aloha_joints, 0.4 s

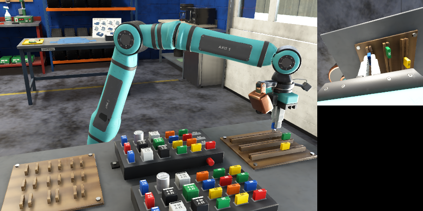R joints -55 15 84 0 81 141, 493 610 47, 0 0 -100, 100 7 0, 8. Camera 1283 1 460, -91 22 -36, 23 97 0
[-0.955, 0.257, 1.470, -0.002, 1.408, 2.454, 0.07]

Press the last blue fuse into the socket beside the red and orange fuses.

[-0.874, 0.166, 1.513, -0.001, 1.457, 2.374, 0.00]
